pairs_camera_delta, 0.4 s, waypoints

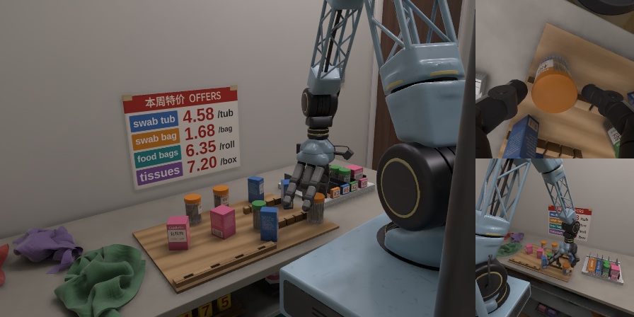R 234 110 1044, 2 96 26, -61 22 -76, 63, tips 0 -44 176, 30 125 157, 0 42 178, -30 122 159. Camera 499, -4 -96 -28

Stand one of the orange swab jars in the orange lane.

position x=+0 y=-1 z=+0 rotation rx=+0.1 ry=+0.0 rz=+0.0 grip=-14 thumb thumb_x=+0 thumb_y=+8 thumb_z=+0 index index_x=+0 index_y=+0 index_z=+0 middle middle_x=+0 middle_y=-9 middle_z=+0 ring ring_x=+0 ring_y=+2 ring_z=-2
